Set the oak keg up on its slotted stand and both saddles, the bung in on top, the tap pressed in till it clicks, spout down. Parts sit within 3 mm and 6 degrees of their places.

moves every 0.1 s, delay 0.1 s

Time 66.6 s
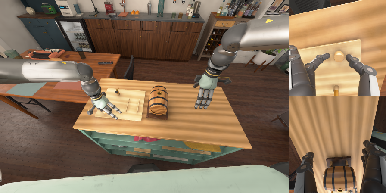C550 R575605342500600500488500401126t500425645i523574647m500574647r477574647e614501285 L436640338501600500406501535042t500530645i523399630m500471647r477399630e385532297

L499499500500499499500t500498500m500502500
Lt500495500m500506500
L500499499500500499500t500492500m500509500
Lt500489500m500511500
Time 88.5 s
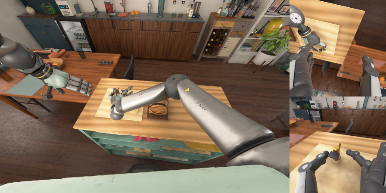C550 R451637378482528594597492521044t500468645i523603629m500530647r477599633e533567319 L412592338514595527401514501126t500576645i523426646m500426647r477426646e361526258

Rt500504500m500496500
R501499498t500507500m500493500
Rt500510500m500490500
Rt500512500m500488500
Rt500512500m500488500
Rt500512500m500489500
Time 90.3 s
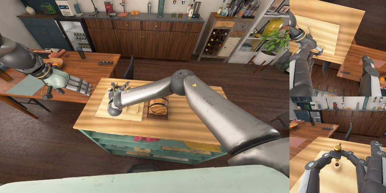C550 R451626377482528594597492521011t500484644i523586642m500513646r477584642e537564321 L412592338514595527401514501126t500576645i523426646m500426647r477426646e361526258

hold
Ri500499500r500496502
R503498500499499500500i500498501
R511497504494495500500
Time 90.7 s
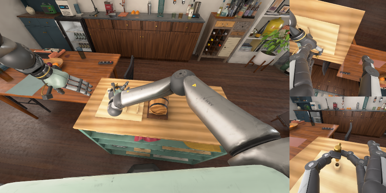C550 R451626377481529594597492522011t500484644i523582644m500513646r477580644e537563321 L412592338514595527401514501126t500576645i523426646m500426647r477426646e361526258

R521495508488491500500i500497501r500498500e537478511
R526494510485489500500e544473510
R527495510485488500500e543472506
R526495510485487500500i500499501
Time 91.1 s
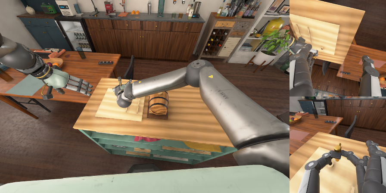C550 R459625381470544585594496535011t500484644i523579645m500513646r477578645e550556325 L412592338514595527401514501126t500576645i523426646m500426647r477426646e361526258

R524495510485488500500 L503498498
R525494510485489500500 L522495498501500499500e506490509
R527495509484490500500 L542493499502501499500e512482518
R530496509483492500500 L554495499
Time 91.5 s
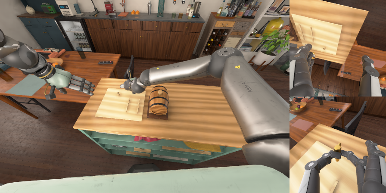C550 R471624386457563564586507551011t500484644i523578645m500513646r477578644e571544325 L422591338515595529401515502126t500576645i523426646m500426647r477426646e364522262

R531497508482494499500 L556500498501501499500
R531498506481497498500 L555503498501501498500
R531498503481500498500 L554504499502502498500e524486531
R529499500482502497500 L554505498e528485533
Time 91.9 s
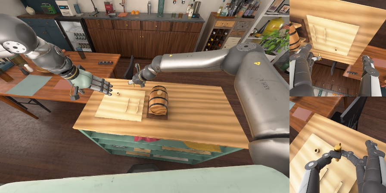C550 R483624388455579542584520551011t500484644i523578646m500513646r477578644e578540323 L445592338517594530401516504126t500576645i523426646m500426647r477426646e373516274

R529500499482505496500 L554506498502501499500e532488535
R528501498483507496500 L554506498502502498500e534492534
R528502497484508495500 L555507499e538492534
R527502497484508495500 L554507500501502498500e541495533
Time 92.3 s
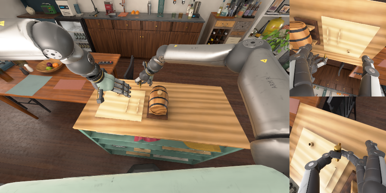C550 R496625387463590524589527536011t500484644i523578646m500513646r477578644e578538322 L468595337519593531402518506126t500576645i523426646m500426647r477426646e388511289

R526501497484509495500 L555508499502502498500e543496531
R527502497484509495500 L554508499e545498529
R527503497484508495500 L553509499502501499500e546502527
R528502496484508495500 L553510500502502498500e547504524
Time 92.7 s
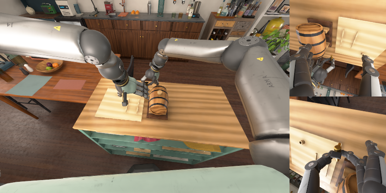C550 R507627386471596506595527517011t500484644i523578646m500513646r477578644e573537323 L492599337521592532402519508126t500576645i523426646m500426647r477426646e408509302

R529502495484507495500 L552511500502502498500e547505520
R532502494483505497500 L551513501e548508518
R534503493482503499500 L549515501502501498500e546512516
R530502493484502500500 L536518504e533516513
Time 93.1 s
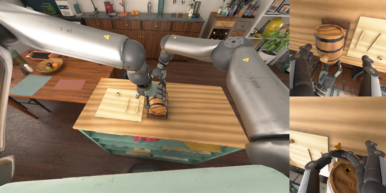C550 R521628383475595483597526502011t500484644i523578646m500513646r477578644e564539324 L514605338524591534403521511126t500576645i523426646m500426647r477426646e428512309

R523500494488501500500 L521520505501501499500e521515509
R511498495494501500500 L507513504e508510505
R503498496498500499500
L499499498
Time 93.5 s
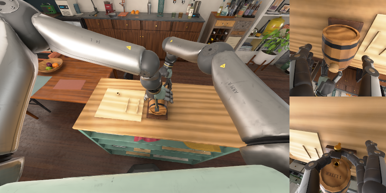C550 R527628382474593473596526498011t500484644i523578646m500513646r477578644e556542324 L520611340524591534403522512126t500576645i523426646m500426647r477426646e435516311

hold
hold
hold
hold
hold
